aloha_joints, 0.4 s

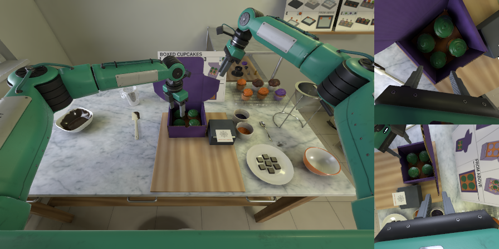R joints 94 24 -84 54 106 -88 -61, 775 -162 285, -1 35 -94, 100 2 0, 26. L joints 91 20 -97 82 92 -82 16, 653 46 159, 2 -2 -100, -73 -69 0, 65. Torso joints 745. Base. Head 0 48. Camera 137 -2 634, 67 0 -75, 0 -100 0
[1.596, 0.345, -1.697, 1.432, 1.599, -1.427, 0.274, 0.59, 1.640, 0.427, -1.468, 0.944, 1.854, -1.536, -1.057, 0.24, 0.745, 0.000, 0.000, 0.000, -0.002, 0.836]

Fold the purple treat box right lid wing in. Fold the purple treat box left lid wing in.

[1.648, 0.505, -1.618, 1.500, 1.665, -1.401, -0.050, 0.24, 1.641, 0.427, -1.468, 0.944, 1.854, -1.537, -1.057, 0.24, 0.743, 0.000, 0.000, 0.000, -0.002, 0.836]
